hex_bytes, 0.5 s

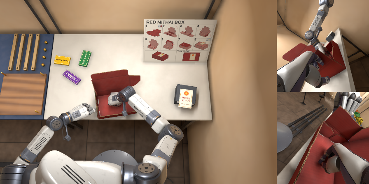R -126 1374 341, 18 98 4, -98 18 1, 0, tips 10 41 123, 20 44 122, 6 44 66, -10 42 59, -22 41 53. L -275 1301 284, 32 86 40, -86 44 -25, 27, tips 15 -17 124, 15 -73 124, 7 -44 74, -10 -40 66, -21 -39 59. Base. Camera 2188, 0 96 29, 100 0 0

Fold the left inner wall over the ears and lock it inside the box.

800800800800800800FFF8008008007F680680680080F7E08008047EF7FB80B7EC7DC80790C3E4933939A0B8057C37FC80E85A804800800800800800800800800800800800800
